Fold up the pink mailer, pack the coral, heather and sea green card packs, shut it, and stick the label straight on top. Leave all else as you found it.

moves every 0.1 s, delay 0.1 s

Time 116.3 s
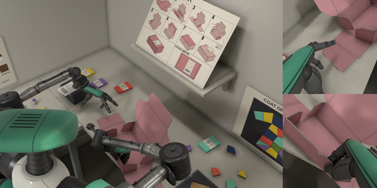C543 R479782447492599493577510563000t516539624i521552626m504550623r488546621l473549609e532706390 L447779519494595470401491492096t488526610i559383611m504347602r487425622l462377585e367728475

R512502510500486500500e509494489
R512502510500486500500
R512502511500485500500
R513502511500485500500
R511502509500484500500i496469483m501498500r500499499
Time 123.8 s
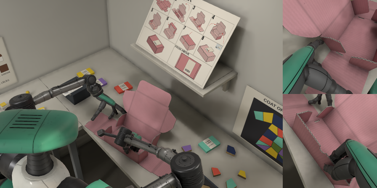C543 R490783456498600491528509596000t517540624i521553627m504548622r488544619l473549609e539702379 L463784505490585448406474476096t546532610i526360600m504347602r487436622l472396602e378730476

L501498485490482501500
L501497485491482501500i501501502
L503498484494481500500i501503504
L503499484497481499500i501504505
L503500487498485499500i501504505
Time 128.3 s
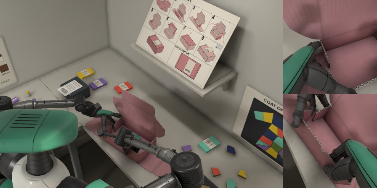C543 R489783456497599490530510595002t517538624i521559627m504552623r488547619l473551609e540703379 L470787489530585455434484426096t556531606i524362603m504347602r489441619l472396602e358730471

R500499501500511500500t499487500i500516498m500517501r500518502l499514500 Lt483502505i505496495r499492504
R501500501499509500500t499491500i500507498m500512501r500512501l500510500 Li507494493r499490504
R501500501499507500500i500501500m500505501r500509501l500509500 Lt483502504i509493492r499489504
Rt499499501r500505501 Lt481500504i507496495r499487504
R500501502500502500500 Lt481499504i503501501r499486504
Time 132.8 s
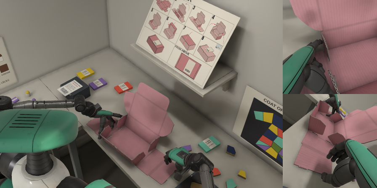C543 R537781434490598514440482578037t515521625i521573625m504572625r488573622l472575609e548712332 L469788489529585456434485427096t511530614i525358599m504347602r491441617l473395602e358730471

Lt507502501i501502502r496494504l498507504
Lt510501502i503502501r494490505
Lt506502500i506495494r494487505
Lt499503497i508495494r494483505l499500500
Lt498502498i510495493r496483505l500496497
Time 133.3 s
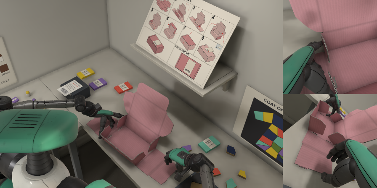C543 R537781434490598514440482578037t515521625i521573625m504572625r488573622l472575609e548712332 L470787490530585456434486427096t510529615i524359601m504347602r487443618l472400605e358730471

R496499498499505500500t500505500i500495500m500495500r500495500l500496500 L495507500t497501498i509496493r499482505l501492495
R488497493497512500500 L490500505t501501499i507496493r502482505l502489493
R482494489496518500500t500502500i501500500m501500500l500496500 L483494511t507501501i504496493r503482504l501492495
R479492487496520500500t501510498i500496499m500498499 L475489515t508500502i498496495r502484504l500501500
R478491487497520500500t500501500i500498500m500499500r500499500 L474488513502503499500t506500501i494501502r500494503l499505503
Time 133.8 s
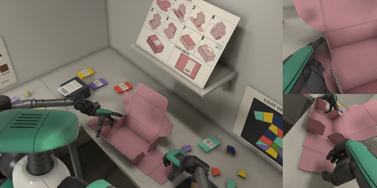C543 R534780431492599512452485587029t515525625i521569625m504568625r488569622l472571609e547711326 L467786491528585455434483427096t511531613i533354593m504347602r489430622l473390598e356728470

R478491486497520501500t500507498i500495499m500497499 L477490509506506498500t503502499i495504505r498507501
R479492486497520501500t500497501i500500501m500500501 L483493505510510497500i497505506r498512499l500504503
R479493486496521501500 L488496503513512497500r499510498
R479493489496521500500t500496501 L490497502514513496500r500506498l500501501
R478492492496521500500i500501500 L490498502515513496500l500499500
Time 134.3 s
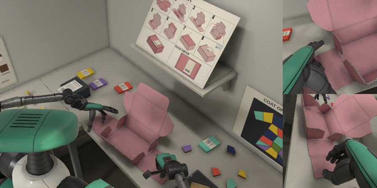C543 R523776424495599509485490598024t515528624i521567626m504567625r488568622l472570609e544709316 L457781496527589462425494434096t517531614i527360601m504347602r488433623l472396603e347724467

R476492500496520501500e506493514 L492498502515514496500
R472492513496520501500e512490538 L495498503515514496500i500497496
R470492525497521500500e515489558 L499498504514514496500
R467492531497521501500e512489570 L501498506514513496500
R467492532497521501500e504488578 L502499505514513496500
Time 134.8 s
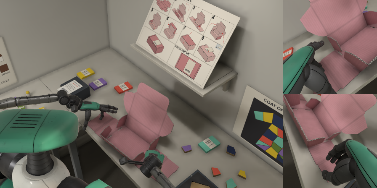C543 R510771427497600504520497598027t515526624i521568626m504568626r488568622l472570609e548706328 L453780498527594480412515455096t517531614i526361602m504347602r488436622l472397603e343722464

R467491532496521501500e496488580 L502498505515513496500
R466491531497520500500e488491578 L502498505515513496500
R466491531497520500500e481493573 L502498505515514496500
R467492530497520501500e475495567 L502498505515514496500
R468491530497519501500e471496560 L502497505515514496500
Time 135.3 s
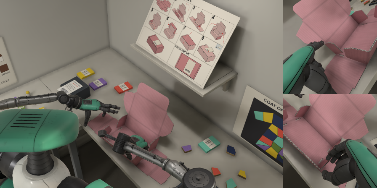C543 R494767443498600499553502585027t515526624i521568626m504568626r488568622l472570609e545701366 L455780501531595497406530482096t517531614i526360602m504347602r488436622l472397603e343724464

R475495522497514501500e475499544 L502500504515513496500
R487497511498507500500 L502498505515513496500
R497499502 L502498505515514496500
L502498504515514496500
R501500500501500500500 L502499504513512496500
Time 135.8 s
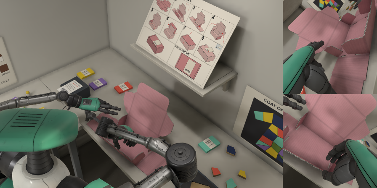C543 R484765452497600495569506572027t515526624i521568626m504568626r488568622l472570609e536700384 L456778504539591513408538514096t517531614i526360602m504347602r488436622l472397603e344727464

L501500504511509497500
L501500503507506498500
L501499501503503500500
R500500499 L500499500
hold
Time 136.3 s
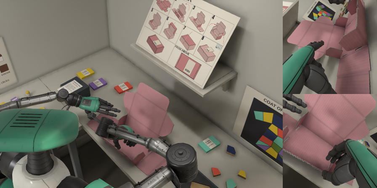C543 R484765452497600496569505572027t515526624i521568626m504568626r488568622l472570609e536700384 L457778506546586521414538533096t517531614i526360602m504347602r488436622l472397603e345730464

hold
L500500500
hold
R499499499 L500499499
L500499498
hold
R500499500
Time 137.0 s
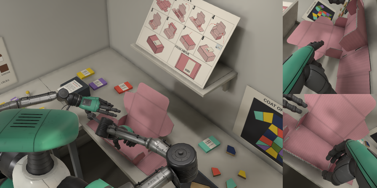C543 R484765451497600496569505572027t515526624i521568626m504568626r488568622l472570609e536700384 L457778506546586521413538533096t517531614i526360602m504347602r488436622l472397603e345730464

hold
hold
Lt517502498i500498498r500492500l498495497
Lt521502498r500486501l496494496
Lt521501497i500499499r501481503l495495497
Lt520502494i500501501r500481501l496495496
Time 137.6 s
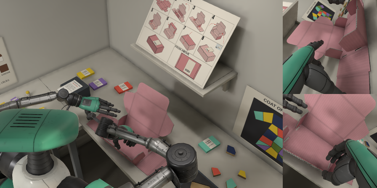C543 R484765452497600496569505572027t515526624i521568626m504568626r488568622l472570609e536700384 L457778506546586521413538533096t538528615i526359600m504347602r488422623l469393601e345730464

Lt520504491r499481500l497495496
Lt520501491r498481498l498495496
Lt519499491i500501500r498481496l498495496
Lt517498491r498481495l498495496
Lt514498492r498481493l498495496
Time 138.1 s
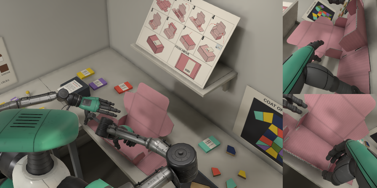C543 R484765452497600496569505572027t515526624i521568626m504568626r488568622l472570609e536700384 L457778506546586521413538533096t570530601i526361602m504347602r486391620l466388597e345730464

Lt513497492r498482492l498495495
Lt513497492r498483490l498495495
Lt513496491r499484489l499495495
Lt513497488r499488491l499495495
R499504499502497498500 Lt513499484r500492494l499496495
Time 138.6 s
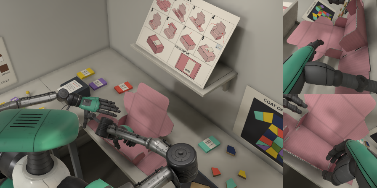C543 R484765452497600496569505572027t515526624i521568626m504568626r488568622l472570609e536700384 L457778506546586521413538533096t589522590i526361601m504347602r484365607l464381591e345730464

R499512497505493495500 Lt513496484r500496497l498496495
R499522497507491494500 Lt512494484l498496495
R500530499505493496500 Lt510494486
R502533501503496498500e500514502 Lt508494487l499497496
R503532502e497514504 Lt507495488
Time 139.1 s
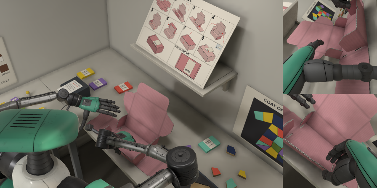C543 R484776451503600504561495579027t515526624i521568626m504568626r488568622l472570609e536705384 L457778506546586521413538533096t610515563i526361601m504347602r483359602l462377585e345730464

R502523502e498510503 Lt506495488
R501511501 Lt506494488
R500503500 Lt506493485
Lt505493484
Lt503495483
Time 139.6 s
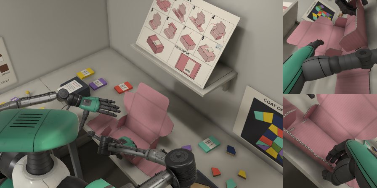C543 R485782452504600504561495579027t515526624i521568626m504568626r488568622l472570609e536708385 L457778506546586521413538533096t620502546i526361601m504347602r483359602l462376584e345730464

Rt500503500i500496500m500497500r500497500l500497500
Rt500505500i500494500m500494500r500495500l500495500
R500500500t500505500i500494500r500495500l500495500
Rt500505500i500494500m500494500r500495500l500494500
Rt500504500i500494500m500494500r500495500l500494500
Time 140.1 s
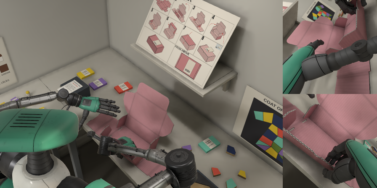C543 R485782452504600504561495579016t515531624i521562626m504562626r488563622l472565610e536708385 L457778506546586521413538533096t622499531i526361601m504347602r483359602l461375584e345730464

Rt500504500i500493500m500494500r500495500l500494500
Rt500505500i500493500m500494500r500495500l500494500
Rt500505500i500494499m500494499r500494500l500494500
Rt500505500m500495499r500494500l501495500
Rt500509497i500493498m500498499r500492500l501493500
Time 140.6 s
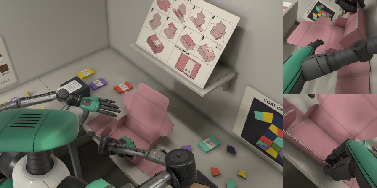C543 R485782452504600504561495579002t515536625i521554626m504553625r488554622l472555610e536708385 L457778506546586521413538533096t622500531i526361601m504347602r483359602l461375584e345730464

Rt503525489i499484494m501495497
Rt505538478i498476488m501490494
R500500500t506541475i496474486m501489494r501493496
Rt505541475i496473486m500488494r502492496
R500501500
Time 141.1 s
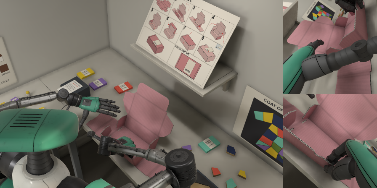C543 R485782452504600504561494579000t516540624i521552626m505551624r487549622l473549610e536708385 L457778506546586521413538533096t622500531i526361601m504347602r483359602l461375584e345730464

Ri497473486
R501502500r501494497
R501503500
R501505500
R501509500499501501500 L502502500
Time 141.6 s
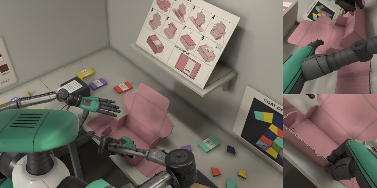C543 R485782452504600505560494579000t515540624i521552626m502550624r488548622l473549610e536708385 L457778506546586521413538533096t622500531i526361601m504347602r483359602l461375584e345730464

R502512501498501501500 L505505500
R503514502495501503500 L511511500
R504515504493500504500 L516516500
R506516505492500506500 L520520501e516511506
R506517505492500506500 L520519501
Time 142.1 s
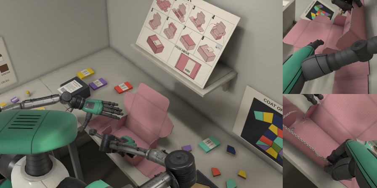C543 R486783453500600500561500579000t515539624i521551626m502549624r488547621l473549610e536708385 L461782505546586521414538533096t622500531i526361601m504347602r483359602l461375584e348733464

R505517504493501505500 L514513501
R503517502494501503500 L506506501
R501517500496500502500
R500517499
hold
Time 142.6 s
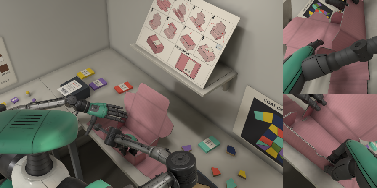C543 R487783454494600493560509579000t515538624i521550625m502549623r488547621l473549610e537708384 L466786504546586521413538533096t622500531i526361601m504347602r483359602l461375584e352736466

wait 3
L501502504
L501502505
hold
hold
R500516498 L499506499
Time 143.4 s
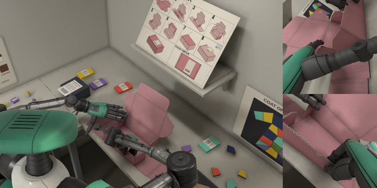C543 R487783454494600493560509579000t515538624i521550625m502549623r488547621l473549610e537708384 L466786505546586521413538533096t622500531i526361601m504347602r483359602l461375584e353736466

R500514498 L497511497500501500500
L496512495
R499513498 L496509495500501500500
L495507494
L493507494r501502502
